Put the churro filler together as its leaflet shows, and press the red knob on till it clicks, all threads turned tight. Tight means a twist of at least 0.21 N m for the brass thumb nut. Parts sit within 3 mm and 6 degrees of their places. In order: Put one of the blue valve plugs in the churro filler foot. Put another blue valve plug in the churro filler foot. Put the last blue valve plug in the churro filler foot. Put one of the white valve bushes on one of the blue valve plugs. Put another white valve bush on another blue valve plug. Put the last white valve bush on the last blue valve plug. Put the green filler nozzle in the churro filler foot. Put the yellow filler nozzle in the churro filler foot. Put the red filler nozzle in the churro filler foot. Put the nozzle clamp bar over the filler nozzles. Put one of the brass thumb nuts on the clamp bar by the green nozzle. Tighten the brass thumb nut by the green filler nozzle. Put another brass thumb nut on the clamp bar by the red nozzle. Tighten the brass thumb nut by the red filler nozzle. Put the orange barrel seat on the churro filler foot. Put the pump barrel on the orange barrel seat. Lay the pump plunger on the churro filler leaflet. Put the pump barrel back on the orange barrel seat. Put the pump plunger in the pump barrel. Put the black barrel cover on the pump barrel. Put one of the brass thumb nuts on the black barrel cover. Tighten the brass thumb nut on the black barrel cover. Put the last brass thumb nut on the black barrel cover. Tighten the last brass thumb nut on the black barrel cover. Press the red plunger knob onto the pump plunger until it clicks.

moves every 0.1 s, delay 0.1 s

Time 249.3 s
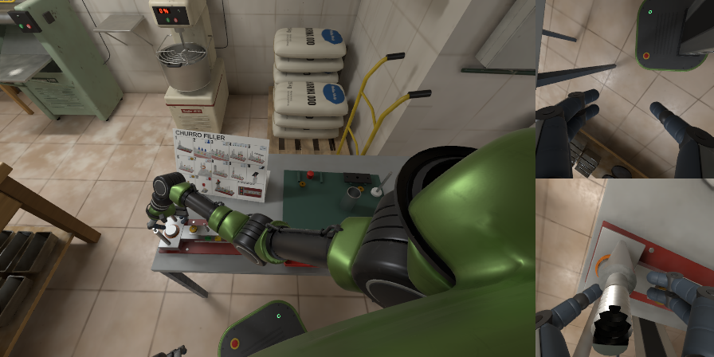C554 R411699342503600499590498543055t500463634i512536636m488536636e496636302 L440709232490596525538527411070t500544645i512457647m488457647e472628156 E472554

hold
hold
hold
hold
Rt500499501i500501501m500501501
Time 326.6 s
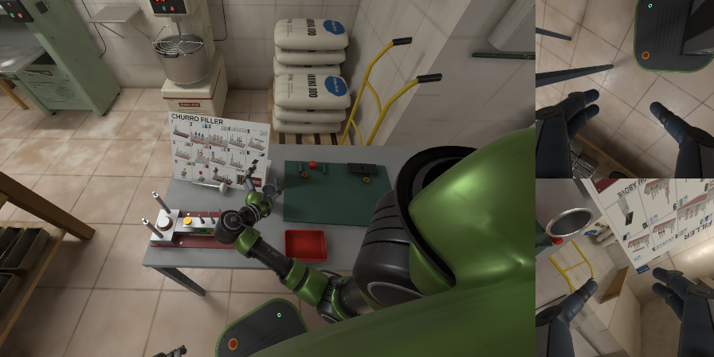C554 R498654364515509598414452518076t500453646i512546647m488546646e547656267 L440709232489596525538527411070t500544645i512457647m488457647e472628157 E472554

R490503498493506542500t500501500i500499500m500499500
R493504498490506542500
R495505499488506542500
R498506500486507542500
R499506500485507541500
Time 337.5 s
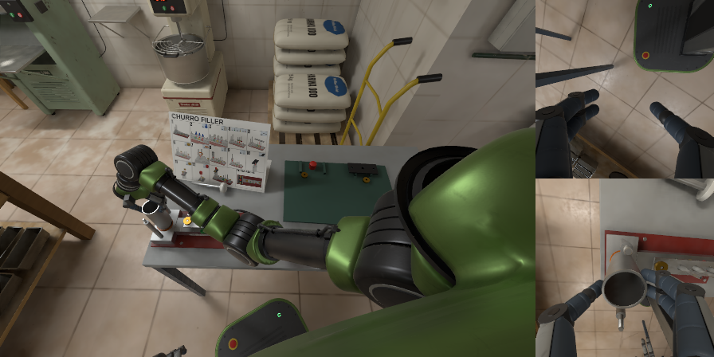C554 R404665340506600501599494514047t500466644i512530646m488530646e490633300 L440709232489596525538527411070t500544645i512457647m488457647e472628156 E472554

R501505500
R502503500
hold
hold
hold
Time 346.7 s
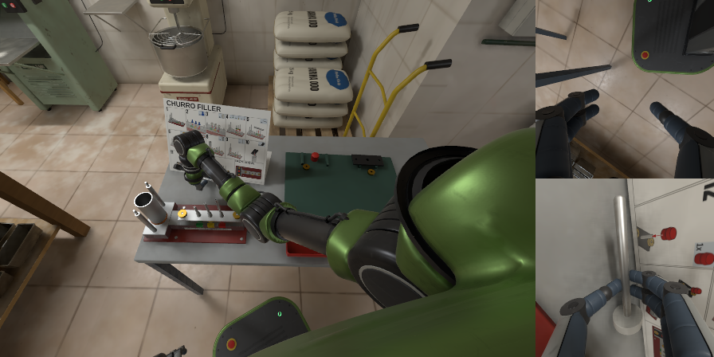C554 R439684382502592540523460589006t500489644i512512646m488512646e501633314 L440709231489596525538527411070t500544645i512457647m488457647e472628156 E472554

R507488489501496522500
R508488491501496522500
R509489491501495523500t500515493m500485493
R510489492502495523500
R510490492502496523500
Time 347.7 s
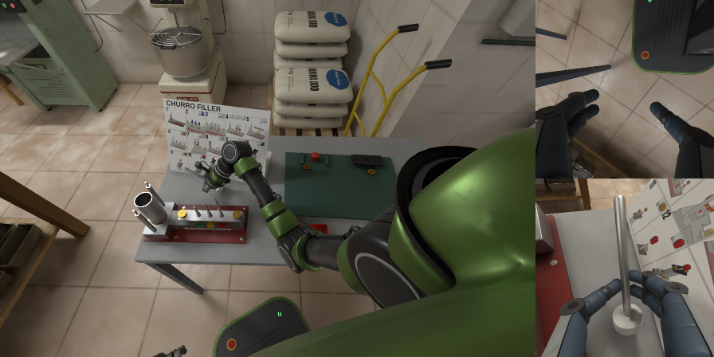C554 R443676376446574540533474591006t500489644i512512646m488512646e525649299 L440709232489596525538527411070t500544645i512457647m488457647e472628156 E472554

R513495495502496523500
R514496495502496522500
R514497495501496522500
R514498495501496522500
R515499496501496523500
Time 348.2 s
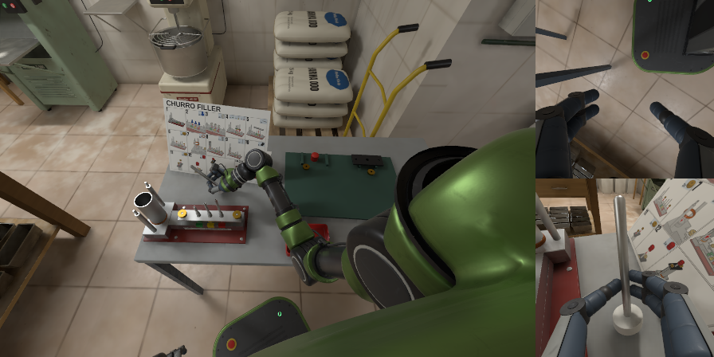C554 R448674374424553538534483592006t500489644i512512646m488512646e533653292 L440709232489596525538527411070t500544645i512457647m488457647e472628156 E472554

R515500496502496523500
R515501496502496523500
R515501497502496523500
R515502497501496522500
R514502498501496520500
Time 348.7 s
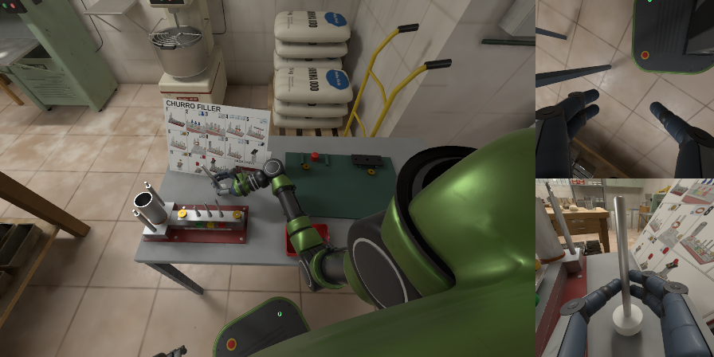C554 R453673372410526534533491594006t500489644i512512646m488512646e537654289 L440709232489596525538527411070t500544645i512457647m488457647e472628156 E472554

R511502499501497517500
R508501500501498512500
hold
hold
hold
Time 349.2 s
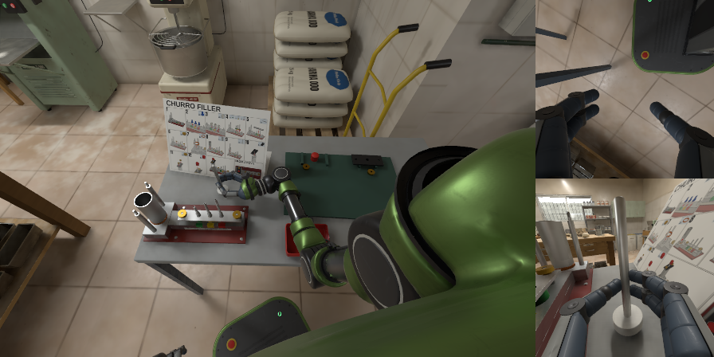C554 R457674372405506531530497595006t500489644i512512646m488512646e538654290 L440709232489596525538527411070t500544645i512457647m488457647e472628156 E472554

hold
hold
R500499499
hold
R499500498
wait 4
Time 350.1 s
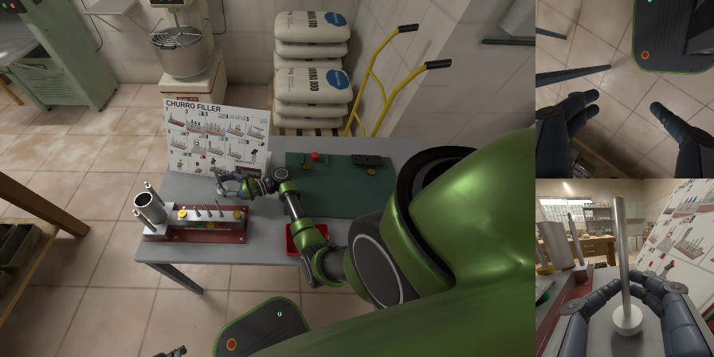C554 R456674372405505530530497595006t500489644i512512646m488512646e538654290 L440709232489596525538527411070t500544645i512457647m488457647e472628156 E472554

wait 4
R501501499500500501500
R501503499501500502500
R501504500
R501504500501500502500
R501503500t500514494
R501502499t500511495i500489495m500489495
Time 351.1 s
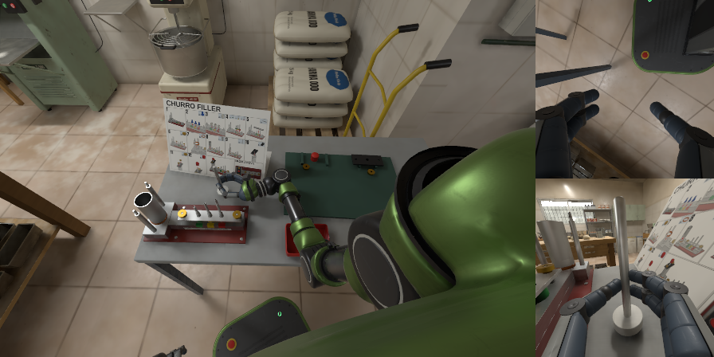C554 R457675372405503530530497595006t500489644i512512646m488512646e538654290 L440709232489596525538527411070t500544645i512457647m488457647e472628156 E472554

Rt500504499i500496499m500496499
Rt500499500i500501500m500501500
Rt500498500i500502500m500502500
Rt500497500i500503500m500503500
Rt500496500i500504500m500504500
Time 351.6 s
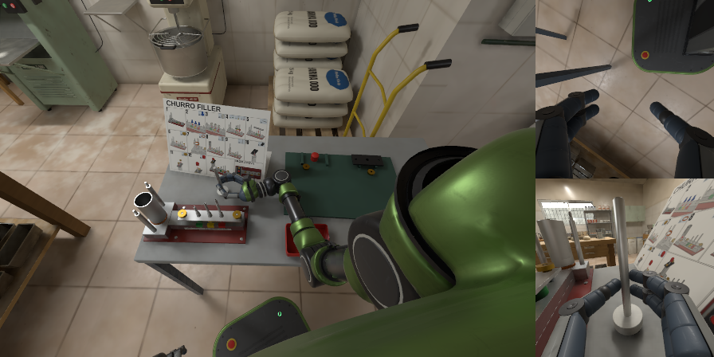C554 R457676372405503530530497595010t500487645i512514646m488513647e538654291 L440709232489596525538527411070t500544645i512457647m488457647e472628156 E472554

Rt500490500i500510500m500511500
Rt500490501
hold
hold
Rt500498500
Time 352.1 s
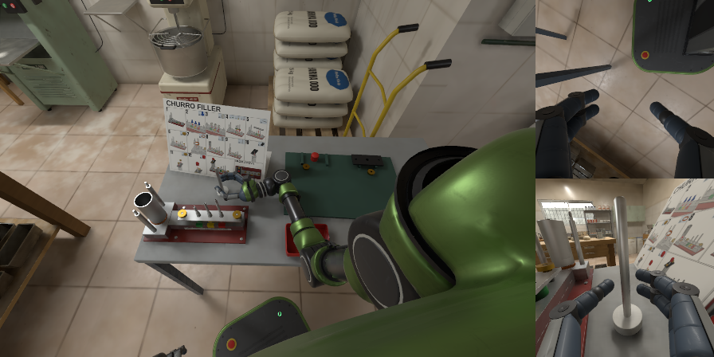C554 R457676372405503530530497595031t500476645i512524646m488524647e538654291 L440709232489596525538527411070t500544645i512457647m488457647e472628156 E472554

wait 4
R500496500e500496501 L500496500e500496500
R500490500e500490501 L500490500e500490500
R500481500e500481500 L500481500e500482500
R500473499e500476500 L500474499e500475500
R500466499e500473499 L500466499e501471499
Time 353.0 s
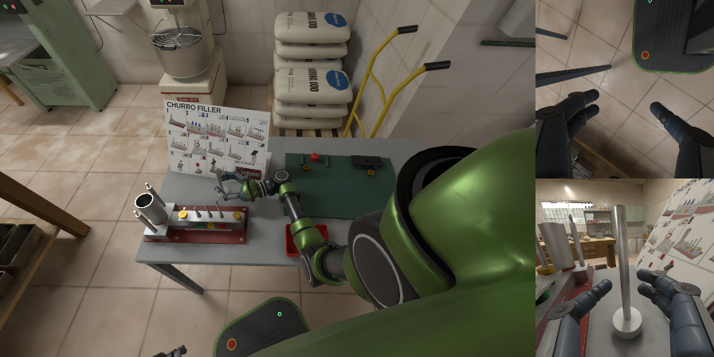C554 R457676372405503530530497595034t500474645i512525646m488525647e538654291 L440708232489596525538527411070t500544645i512457647m488457647e472628156 E472554

R500466499e500472499 L500467499e501470499
R500468499e500471499 L500468500e500471499
R501469499e500471500 L500470500e500471500
R501470499e500471500 L500470500e500471500
R501471500e500471500 L500471499e500471500
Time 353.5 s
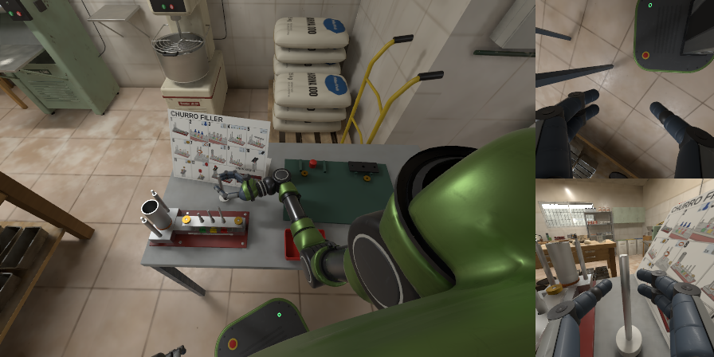C554 R457674372405503530530497595034t500474645i512525646m488525647e538654290 L440707232489596525538527411070t500544645i512457647m488457647e472628156 E472554

R500471500e500471500 L501471499e500471500
R500471500e500471500 L501471499e500471500
R500470499e500471500 L501471499e500471500
R500471499e500471500 L500472499e500471500
R500474499e500471501 L500475499e500472501
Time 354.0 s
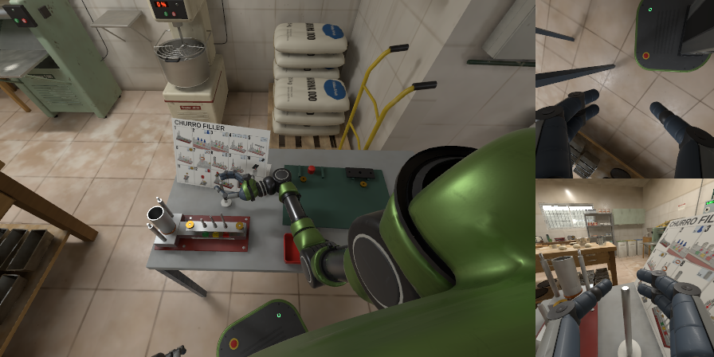C554 R457674372405503531530497595034t500474645i512525646m488525647e538654290 L440707232489596525538527411070t500544645i512457647m488457647e472628156 E472554

R500480499e499472502 L500480500e499474501
R500487499 L500487500
hold
hold
hold
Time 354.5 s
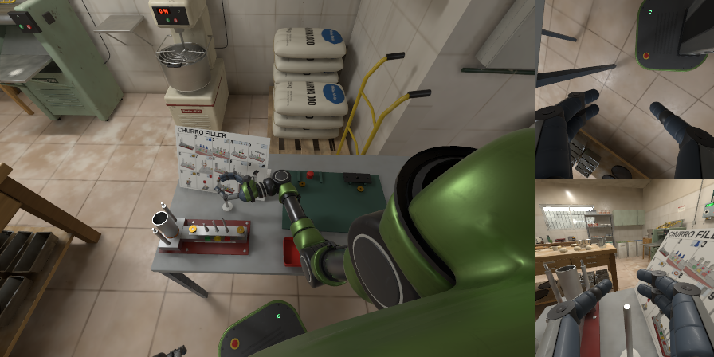C554 R457676372405503530530497595034t500474645i512525646m488525647e538654291 L440709232489596525538527411070t500544645i512457647m488457647e472628156 E472554

hold
hold
R500499499498505492500
R499498498496510484500t500501500m500499500
R499497497494516476500
R499496496492520473500
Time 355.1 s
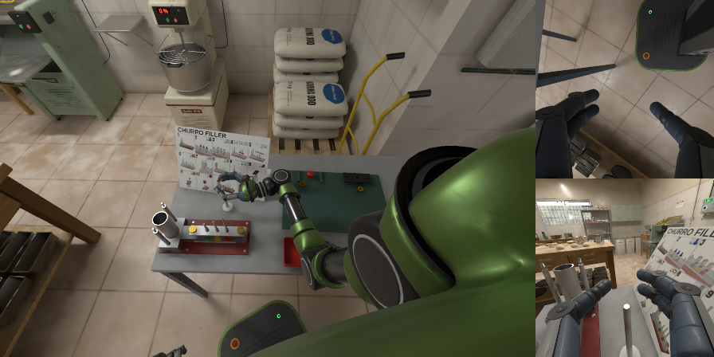C554 R456676372406509534534496594034t500474645i512525646m488525647e538654288 L440709232489596525538527411070t500544645i512457647m488457647e472628156 E472554

R499495496490523471500t500504499i500497500m500497499
R499494497488524472500t500500501i500501500m500499500
R498494498486525473500t500503500i500498500m500497500
R498495499485526474500t500499500i500500501m500501500
R498496498483527476500i500499500m500501500
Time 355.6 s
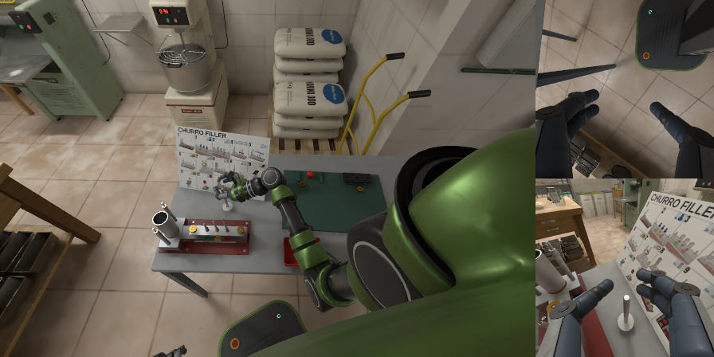C554 R456676371427544552554492584030t500476645i512524646m488523646e540656278 L440709232489596525538527411070t500544645i512457647m488457647e472628157 E472554

R498496499481528478500t500499500i500499500m500500501
R498497499480528479500m500499500
R497497500478529481500m500499500
R497498500477529483500t500504499i500497499m500497499
R497498500476529484500t500500501i500499500m500499500
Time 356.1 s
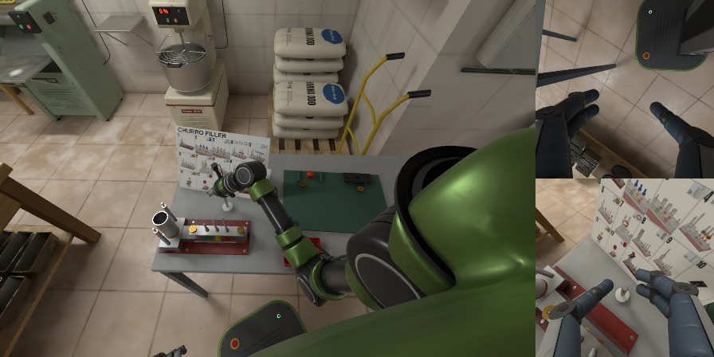C554 R456676371470578555580488559030t500476645i512523646m488522647e534655283 L440709232489596525538527411070t500544645i512457647m488457647e472628157 E472554

R498498500476529485500t500500501
R498498500476530487500t500499500m500501500
R499499500475530488500
R499499501475530490500
R499499501476528492500
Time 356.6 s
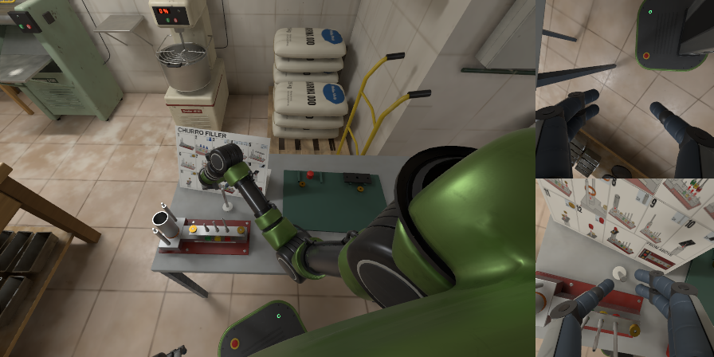C554 R456676371505595532595486528028t500477645i512522646m488522646e522650296 L440709232489596525538527411070t500544645i512457647m488457647e472628156 E472554

R499500501479525494500
R500503500485519496500
R501505500490512498500
hold
R501502499498503500500
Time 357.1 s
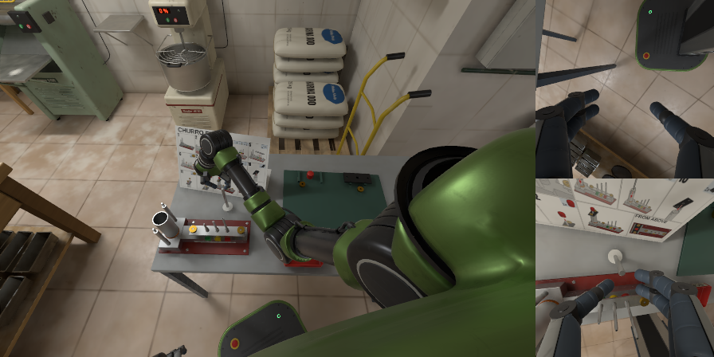C554 R456677370518598502598482502028t500477645i512522646m488522646e515644305 L440709232489596525538527411070t500544645i512457647m488457647e472628156 E472554

hold
hold
hold
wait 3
R502499500
hold
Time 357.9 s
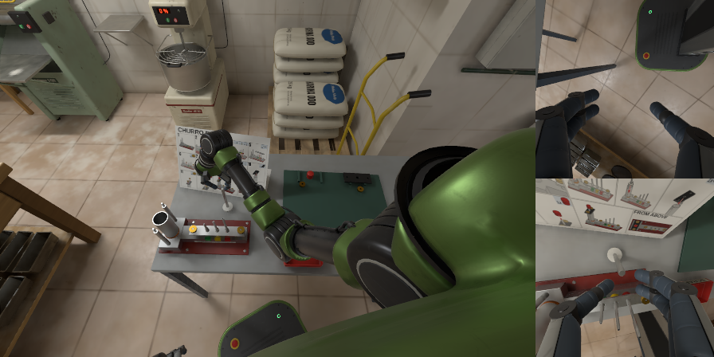C554 R456678371518598500598482500028t500477645i512522646m488522646e515644306 L440709232489596525538527411070t500544645i512457647m488457647e472628156 E472554

hold
hold
hold
R501508499
R501517500
R501524500
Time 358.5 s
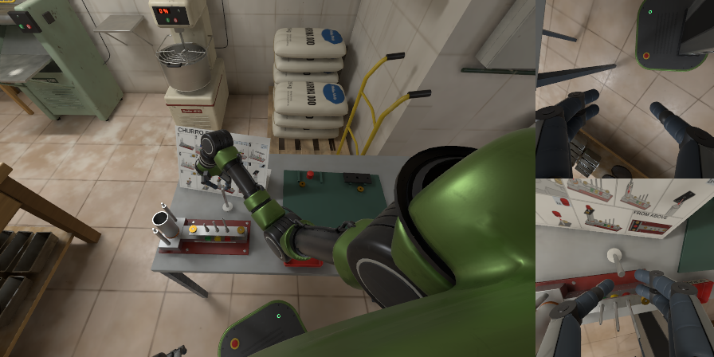C554 R456679371518598500598482500028t500477645i512522646m488522646e515644306 L440709232489596525538527411070t500544645i512457647m488457647e472628156 E472554

R501525500
R501520499
R501514499
hold
hold
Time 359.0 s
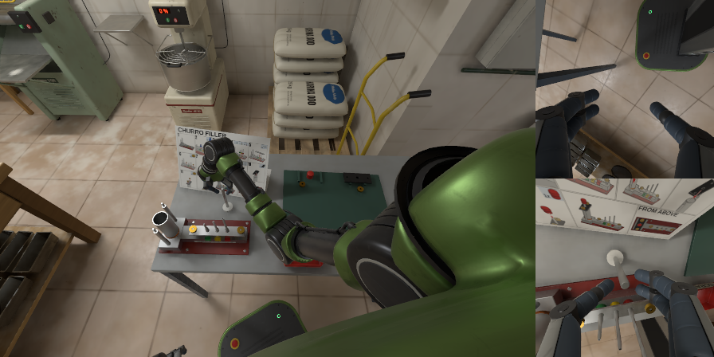C554 R456687371518598500598482500028t500477645i512522646m488522646e516645304 L440709232489596525538527411070t500544645i512457647m488457647e472628156 E472554

hold
Rt500503500i500496500m500496500
Rt500504500i500495500
Rt500504500m500496500
Rt500504500i500495500m500495500
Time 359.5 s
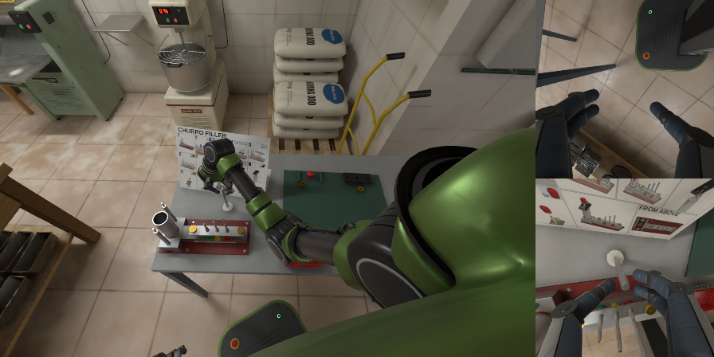C554 R456687371518598500598482500022t500480645i512518646m488519646e516645304 L440709232489596525538527411070t500544645i512457647m488457647e472628156 E472554

Rt500504500i500495500
Rt500504500i500495500m500495500
Rt500504500i500495500m500495500
Rt500504500i500495500m500495500
Rt500504500i500495500m500495500
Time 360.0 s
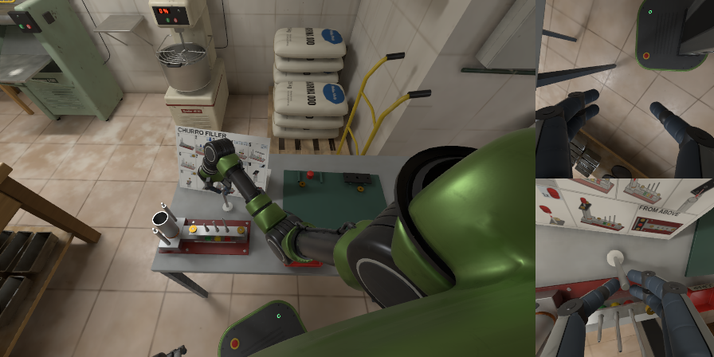C554 R456687371518598500598482500009t500485645i512512647m488512646e516645304 L440709232489596525538527411070t500544645i512457647m488457647e472628156 E472554

Rt500499500i500495500m500495500
Ri500500499m500495500
Ri500501499m500495500
Rt500511496i500492497m500494497
Rt500520491i500484493m500489493
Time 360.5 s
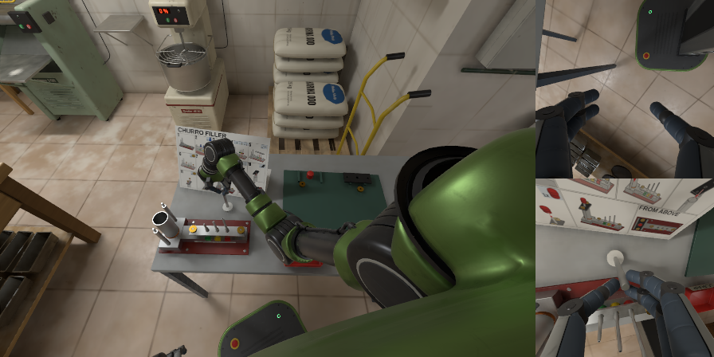C554 R456687371518598500598482500005t500485645i512510646m488505647e516645304 L440709232489596525538527411070t500544645i512457647m488457647e472628156 E472554

Rt500525487i500478490m500485491
Rt500521488i500477488
Rt500519489i500476488m500491495
Rt500519490
hold
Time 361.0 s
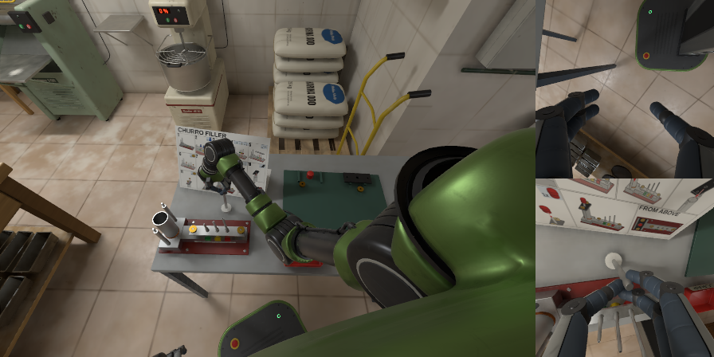C554 R456688371518598500598482500000t500491643i512510647m488497642e516645304 L440709232489596525538527411070t500544645i512457647m488457647e472628156 E472554

hold
R501494499
R500488499
R497478497500500499500
R493468494499500499500
R485457489
R478448483500499499500t500518491i500475487
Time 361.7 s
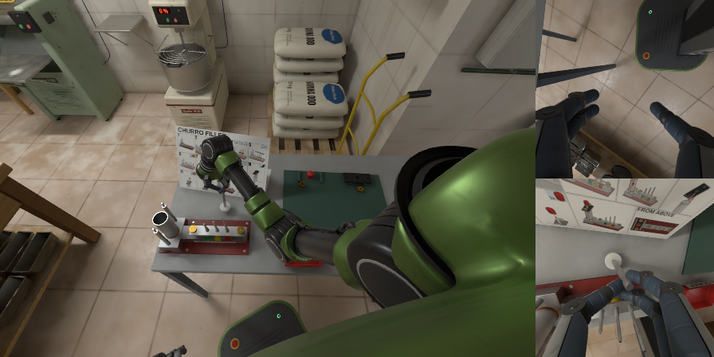C554 R455682370519598500598481500000t500491643i512510647m488497642e515644305 L440709232489596525538527411070t500544645i512457647m488457647e472628156 E472554

R470441478501499498500
R465440473
R460440471501499498500
R457442470500499498500
R454446468500498497500
